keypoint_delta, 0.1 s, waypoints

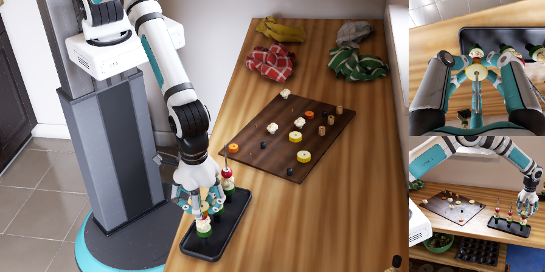R -79 839 866, 1 100 1, 98 -1 20, 35, tips 0 -26 147, 24 -8 147, 14 20 148, -15 21 147, -24 -8 147. Base. Camera 1797, -5 59 81, 100 8 0

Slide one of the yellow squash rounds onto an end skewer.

R501500500495499500504499501t500498500i501500500m501501500r499501500l499500500 B500499500
